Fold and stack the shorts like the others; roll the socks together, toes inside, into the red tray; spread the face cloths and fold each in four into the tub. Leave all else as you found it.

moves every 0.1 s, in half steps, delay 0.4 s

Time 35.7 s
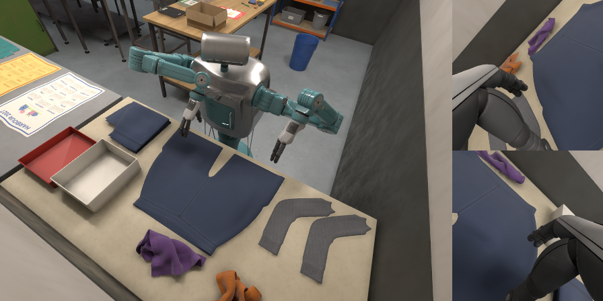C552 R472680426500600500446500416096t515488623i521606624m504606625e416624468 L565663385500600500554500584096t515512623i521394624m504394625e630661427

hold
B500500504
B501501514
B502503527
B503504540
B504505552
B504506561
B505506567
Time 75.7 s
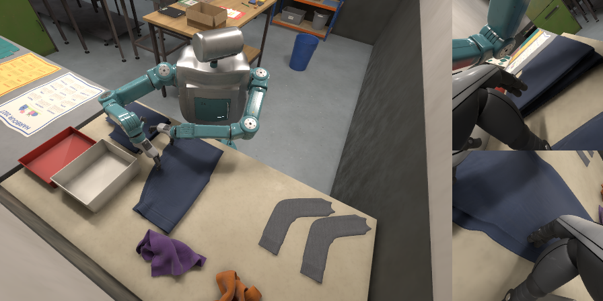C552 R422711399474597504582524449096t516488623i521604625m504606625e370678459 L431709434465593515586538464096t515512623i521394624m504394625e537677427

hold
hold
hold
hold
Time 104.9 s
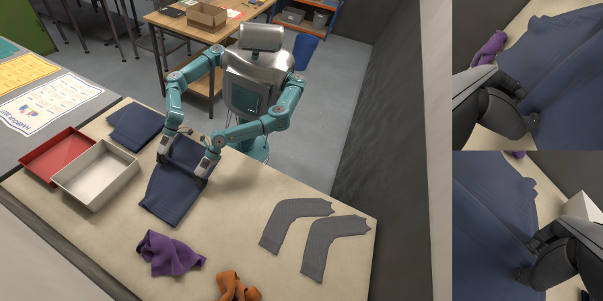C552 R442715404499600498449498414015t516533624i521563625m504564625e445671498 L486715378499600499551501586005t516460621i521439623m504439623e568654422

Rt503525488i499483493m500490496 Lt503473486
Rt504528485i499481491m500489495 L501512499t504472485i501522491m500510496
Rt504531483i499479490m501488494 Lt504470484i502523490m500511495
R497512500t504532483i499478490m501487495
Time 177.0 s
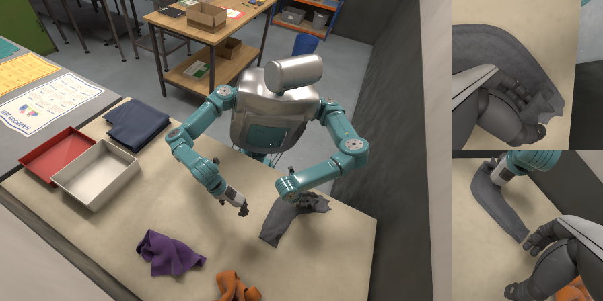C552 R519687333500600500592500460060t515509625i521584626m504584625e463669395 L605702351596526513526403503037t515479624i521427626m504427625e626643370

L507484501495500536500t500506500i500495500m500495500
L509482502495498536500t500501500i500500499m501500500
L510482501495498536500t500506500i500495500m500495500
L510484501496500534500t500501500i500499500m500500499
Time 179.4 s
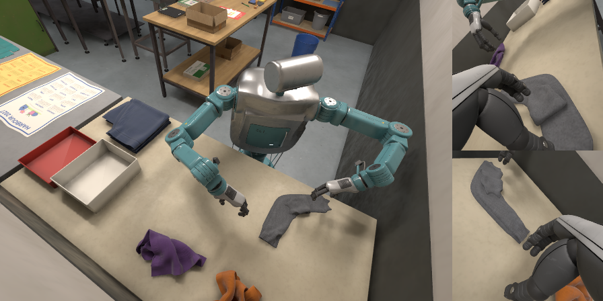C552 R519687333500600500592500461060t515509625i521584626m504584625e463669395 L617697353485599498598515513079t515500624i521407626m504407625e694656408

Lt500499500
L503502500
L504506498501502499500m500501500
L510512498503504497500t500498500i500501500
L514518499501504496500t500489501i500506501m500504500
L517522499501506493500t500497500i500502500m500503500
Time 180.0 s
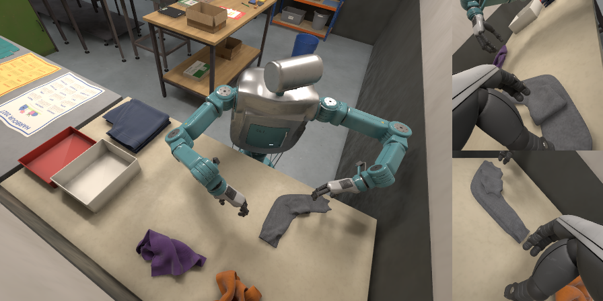C552 R519687333500600500592500460060t515509625i521584626m504584625e463669395 L618698353483599498598517513079t515500624i521406626m504406625e695657409

L520524496501506490500t500496500i500503500m500505500
L517524496501506490500t500499499i500501499m500505500
L515524498499506492500t500497500i500504500m500505500
L511526499499506492500t500496500m500505500
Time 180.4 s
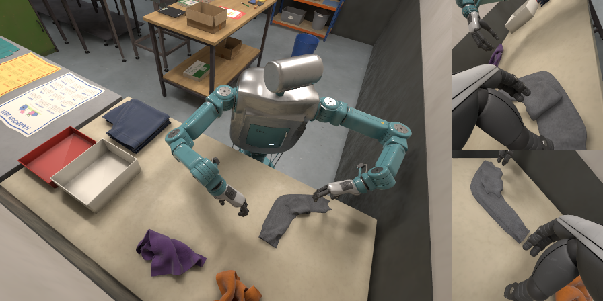C552 R519687333500600500592500461060t515509625i521584626m504584625e463669395 L620701353486599499598514511071t515495625i521409626m504408625e695657409

L506530500501506490500t500495500i500505500m500505500
L503534500502504491500m500505500
L500534500501502493500t500496500i500504500m500505500
L500526500500500494500t500497500i500505500m500503500e495498493
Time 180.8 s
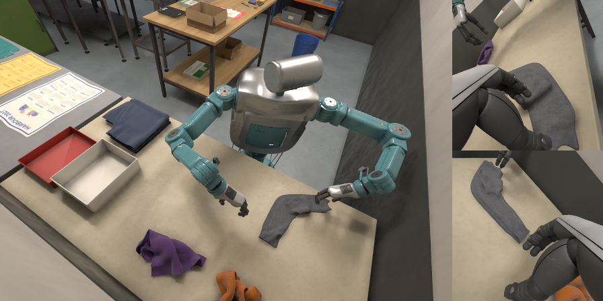C552 R519687333500600500592500461060t515509625i521584626m504584625e463669395 L624706352492600500600508506065t515492624i521412626m504414625e694658408

L500518500500500494500
Lt500491499i500505499m500503499
Lt500501500i500501500m500501500
Lt500501500
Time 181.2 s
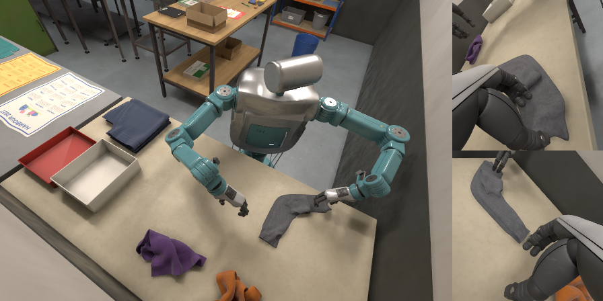C552 R519687333500600500592500461060t515509625i521584626m504584625e463669395 L625713352499600501600501504053t515487624i521417626m504420626e693659406

Lm500499500
L500500500t500501500m500499500
L500502500
L500504500
L500506500
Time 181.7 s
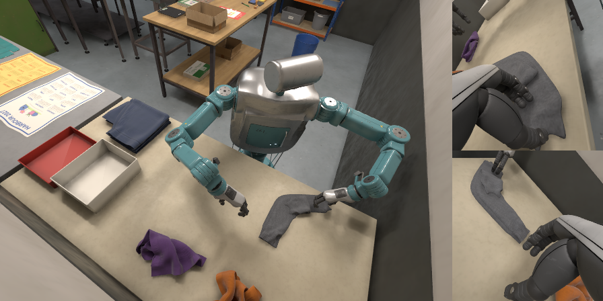C552 R519687333500600501592500460060t515509625i521584626m504584625e463669395 L625714352500600501600500504049t515485624i521420625m504421625e693659405

L500506500
L500506500
L500506500t500499500i500501500m500501500
L500506500t500496500i500503500
L497506500t500499500i500501500
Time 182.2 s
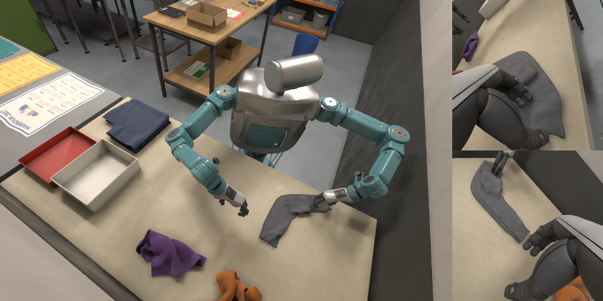C552 R519687333500600500592500461060t515509625i521584626m504584625e463669395 L625715352500600501600500504050t515486624i521420626m504421625e693659405

L497506500t500499500i500502500m500501500
L497506500t501483497i499512498m500506499
L494506500t503467491i499521495m500510497
L494506500t504460485i499527492m500514496
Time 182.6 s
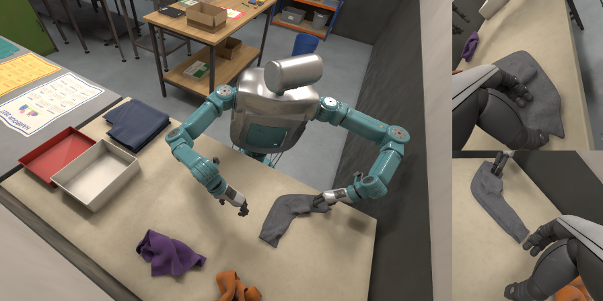C552 R519687333500600500592500461060t515509625i521584626m504584625e463669395 L625715352500600500600500504049t515485624i521421626m504421625e692660405

Lt503470487i500521493m500513497
L496502499t501487495i500511497m500510499
L494502500t501491498i500510498m500505501
L494504500t500495500i500508499
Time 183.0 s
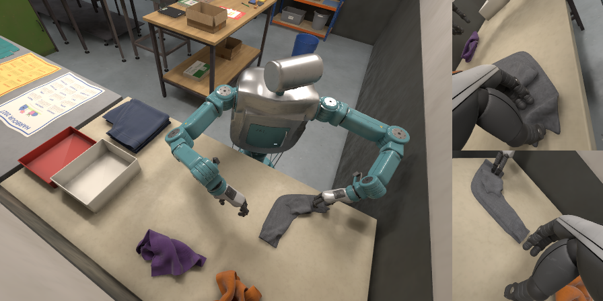C552 R519687333500600500592500460060t515509625i521584626m504584625e463669395 L624716352499600500600501504026t516470622i520431624m504427624e692660405

L494506500t500496500
L494506500t499499501i500506499m500501501
L494506500t499501501i500504500
L494506500t499501501i500502500m500500501
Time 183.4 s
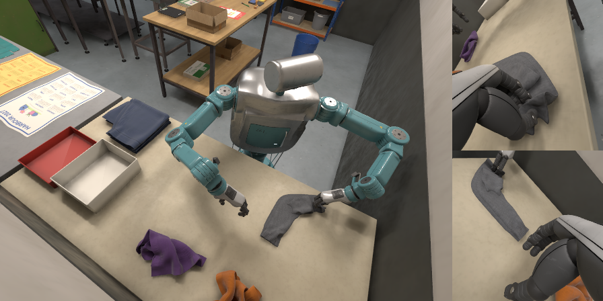C552 R519687333500600500592500461060t515509625i521584626m504584625e463669395 L623716352500600500600500504000t518455618i521440622m504440622e692660404

L494506500t500494498i499505499m500502500
L494506500t500492498i499505499
L493506502t502482493i499512496m500505499
L493506502t503475488i499517493m500508498
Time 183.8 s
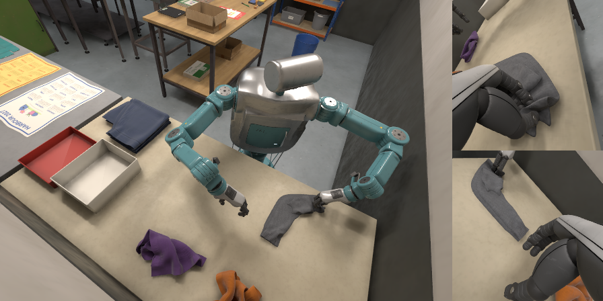C552 R519687333500600500592500461060t515509625i521584626m504584625e463669395 L622716352500600500600500504001t517459621i521443623m504441623e691660403

L494506500t504471484i499520490m501510496
L494506500t504470483i499521490m501509496
L494506500t504469483i500522490m501509496
L494506500
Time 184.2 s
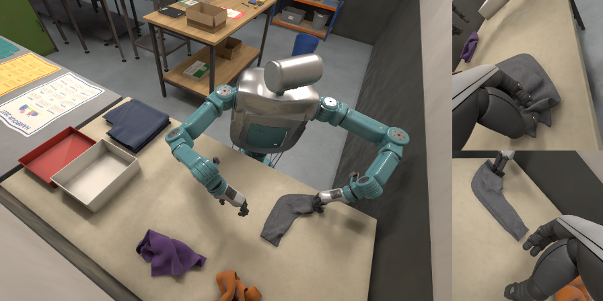C552 R519687333500600500592500461060t515509625i521584626m504584625e463669395 L620716352500600500600500504000t516459622i521444624m504443623e691660403

L496506502i498523489
L497506500t504468482i500524488m500509496
hold
hold
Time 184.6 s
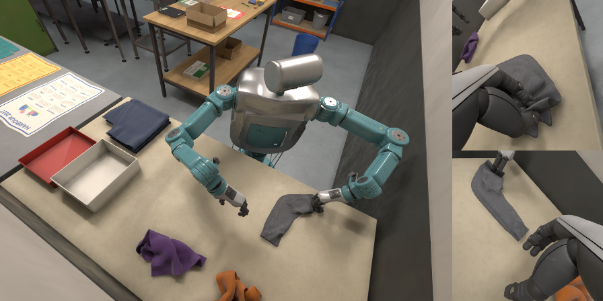C552 R519687333500600500592500461060t515509625i521584626m504584625e463669395 L619716352500600500600500504000t517458622i522444624m505446623e691660402

Li499525488
Lm500509495
Lt504467482
hold
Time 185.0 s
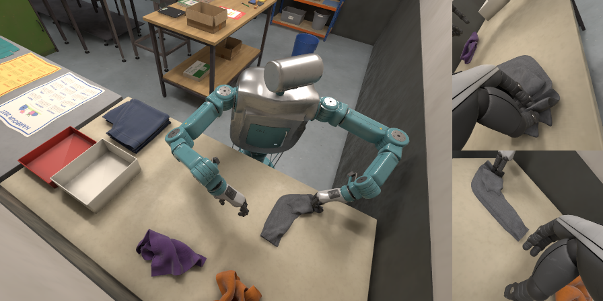C552 R519687333500600500592500461060t515509625i521584626m504584625e463669395 L619716352500600500600500504000t517458622i520443624m504447623e690660402

Lm501509496
hold
Lt503466481
L501506501500500497500i497526487
L499504501501500493500m501509495
L497500500502500486500t503466480
L496498502502500480500i497527487m501510495
L494494500501500474500
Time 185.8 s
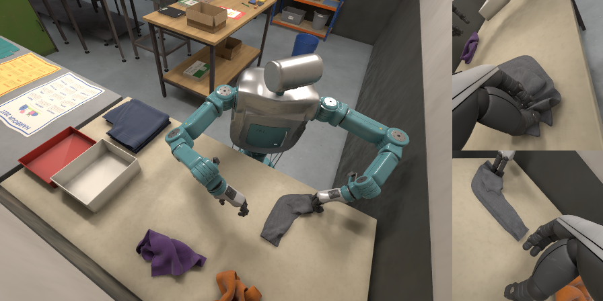C552 R519687333500600500592500461060t515509625i521584626m504584625e463669395 L619716352500600500600500504000t518458623i522443625m504448623e690660402

L492490501501500472500t503465480
L489488501501500469500
L489488501502500467500i498527486
L489488498501500466500m502509495
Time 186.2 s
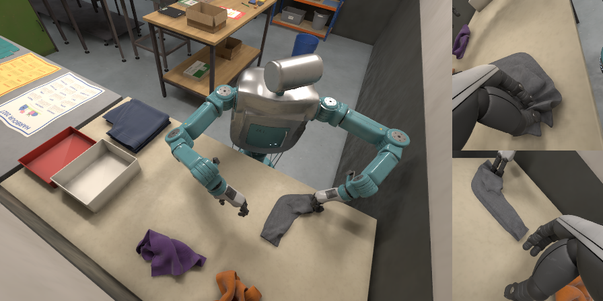C552 R519687333500600500592500460060t515509625i521584626m504584625e463669395 L618715352513599501599487504000t518458623i522444625m503449623e687658398

L489490498499500467500
L489490498501500469500
L487490499501500469500e450472463
L486492501501500469500
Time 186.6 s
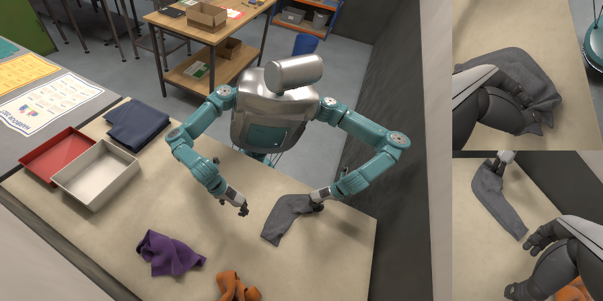C552 R519687333500600500592500461060t515509625i521584626m504584625e463669395 L617713352533594502594467504000t518458623i521444626m503450623e682655392

L484492500501500469500
L484494500502500467500
L484496500502500467500
L483498498501500469500
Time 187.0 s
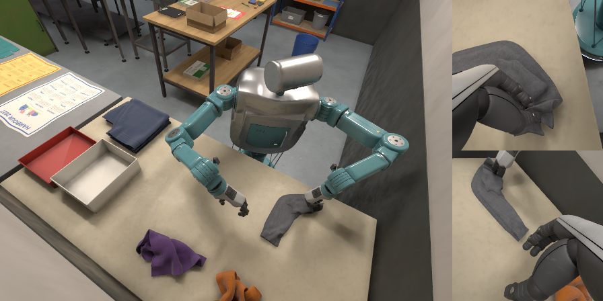C552 R519687333500600500592500461060t515509625i521584626m504584625e463668395 L615710352554584502584446503000t517458623i521444626m503450623e673650384

L483500498501500469500
L484500500501500469500
L484500500501500469500
L482500500501502469500e430494483
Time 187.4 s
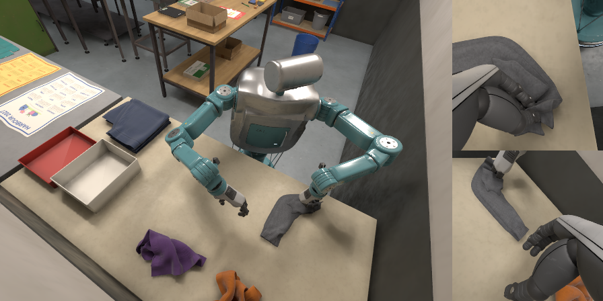C552 R519687333500600501592500460060t515509625i521584626m504584625e463668395 L612708352574567504567425503000t518458623i521444626m503450623e657646375

L482502500502502467500e426490487
L484502500502500470500e427486492
L486504501501500474500e437492495
L490504499500500482500
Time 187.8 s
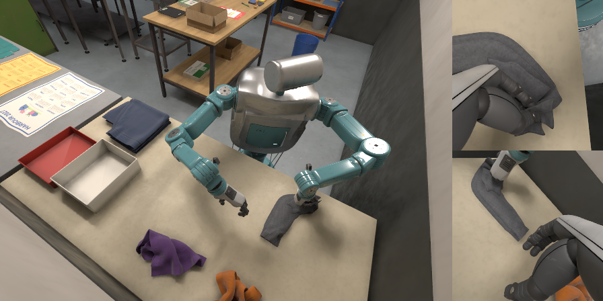C552 R519687333500600500592500460060t515509625i521584626m504584625e463668395 L610708351586550504550414502000t518458623i521444626m503450623e647646372

L493502499499500489500
L497502500500500494500
hold
L500500500
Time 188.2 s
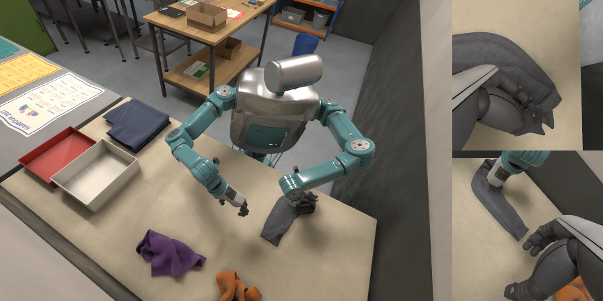C552 R519687333500600500592500461060t515509625i521584626m504584625e463669395 L607707351595531504531405501000t518458623i521444626m503450623e632644370

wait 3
L500498500
hold
L503496500t502473486i499521490m502505497
L504494501t499491496i500509496m501498500
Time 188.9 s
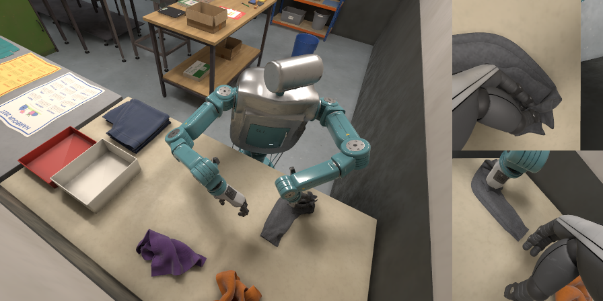C552 R519687333500600500592500461060t515509625i521584626m504584625e463669395 L606707351596528504528404501000t518458623i521444626m503450623e628644370

L504492501t498507501i500497500m501490502
L503490500t497506501i500499500m501493502
L503490500t497513502i500493500m501489502
L503492500t498507501i500497500m500496501
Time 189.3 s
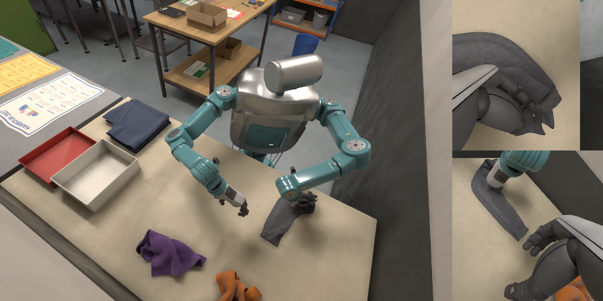C552 R519687333500600500592500460060t515509625i521584626m504584625e463669395 L607707351596528504528404501000t518458623i521444626m503449623e628644370

L503492500t499509500i500493500m500493500
L500492500t500501500i500499500m500500499
L500494500t500506500i500494500m500494500
L500494500t501501500i500498500m500498500
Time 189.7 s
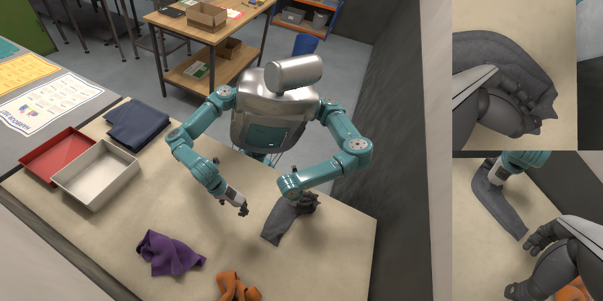C552 R519687333500600500592500460060t515509625i521584626m504584625e463669395 L607705352596528504528404501012t515466624i521440625m504439626e629643370

L501494499t500507500i500493500m500493500
L500494500t500501500i500498500m500499500
L497492500500500503500t500507500i500494500m500494500
L490492499499500504500t500502500i500499500m500499500
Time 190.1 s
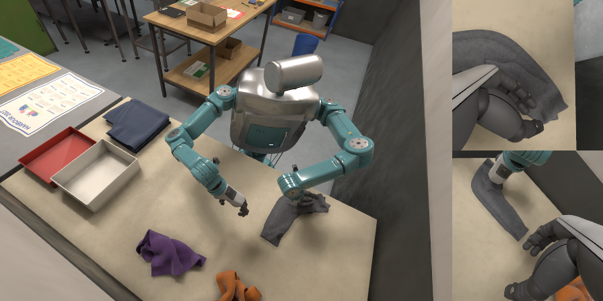C552 R519687333500600500592500461060t515509625i521584626m504584625e463669395 L608703351596528504528404501022t515472625i521435625m504434625e630642370

L477492499499500507500t500507500i500493500m500493500
L466492499499500510500t500501500i500499500m500499500
L466492499499500513500t500506500i500494500m500494500
L476490500498500517500t500502500i500499500m500499500
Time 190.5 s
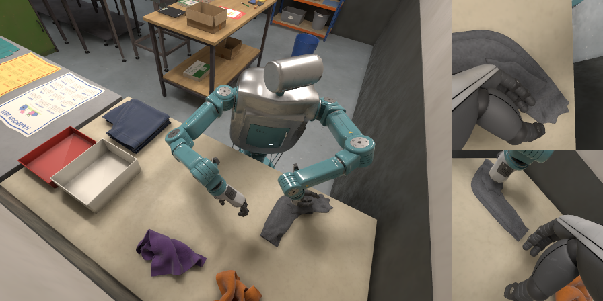C552 R519687333500600500592500461060t515509625i521584626m504584625e463669395 L607702351596529504529404501032t515476624i521430625m504430625e630641370

L490488499499500526500t500507500i500493500m500493500
L500486500499500534500t501501500i500499500m500499500e553484507
L503484500499500537500t501506500i500494500m500494500e564482512
L503482500498500538500t500502500i500499500m500499500
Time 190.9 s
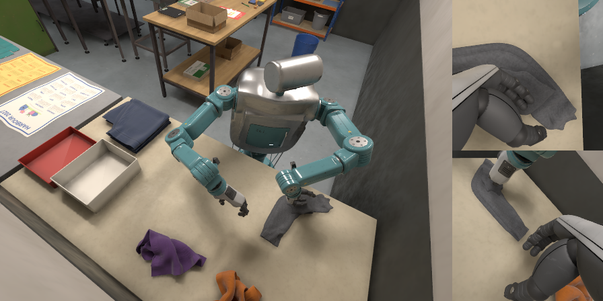C552 R519687333500600501592500461060t515509625i521584626m504584625e463669395 L600700351592538504538408502042t515482625i521425626m504424625e629640371

L506482500498500538500t500507500i500493500m500493500
L506484500499500537500t500502500i500499500m500499500
L506484500499500537500t500506500i500494500m500494500
L506484500499500537500t500502500i500498500m500498500
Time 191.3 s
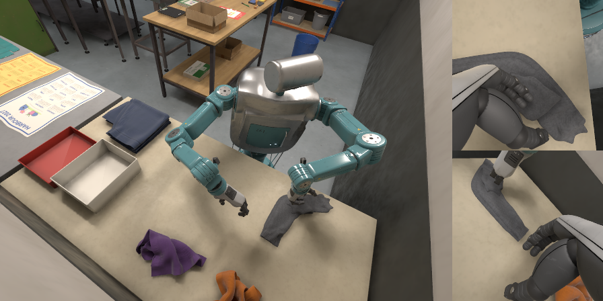C552 R519687333500600500592500461060t515509625i521584626m504584625e463669395 L600698351582558503558418502049t515485625i521421626m504421626e638638372

L507488501498500538500t500507500i500493500m500493500
L507492501498500538500t500502500i500498500m500498500
L507494501499500537500t500507500i500493500m500493500
L506498500499500537500t500503500i500497500m500497500
